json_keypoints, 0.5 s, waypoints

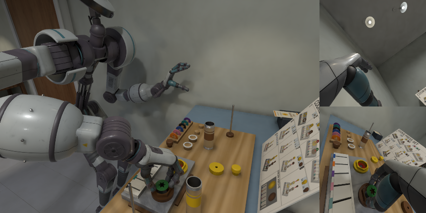R 645 -317 80, 2 1 -100, 64 77 2, 38, tips 21 27 153, 34 85 154, 9 86 155. L 477 313 249, 100 -1 -2, -2 9 -100, 119, tips 21 14 152, 30 -130 154, 6 -130 154. Base. Camera 876 -690 543, -47 79 -40, 87 49 -5
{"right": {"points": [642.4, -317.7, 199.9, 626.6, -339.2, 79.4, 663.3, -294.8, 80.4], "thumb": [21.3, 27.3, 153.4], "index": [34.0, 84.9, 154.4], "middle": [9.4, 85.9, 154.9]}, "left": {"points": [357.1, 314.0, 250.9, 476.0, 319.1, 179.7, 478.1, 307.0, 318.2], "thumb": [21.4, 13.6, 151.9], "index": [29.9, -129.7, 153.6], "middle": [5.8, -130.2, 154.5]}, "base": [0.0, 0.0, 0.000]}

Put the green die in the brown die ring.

{"right": {"points": [642.4, -317.7, 199.9, 625.4, -340.6, 79.3, 664.4, -293.4, 80.4], "thumb": [20.9, 25.2, 153.6], "index": [34.1, 87.0, 154.5], "middle": [9.4, 88.2, 155.0]}, "left": {"thumb": [21.4, 13.5, 151.9], "index": [29.9, -129.6, 153.6], "middle": [5.8, -130.1, 154.5]}}
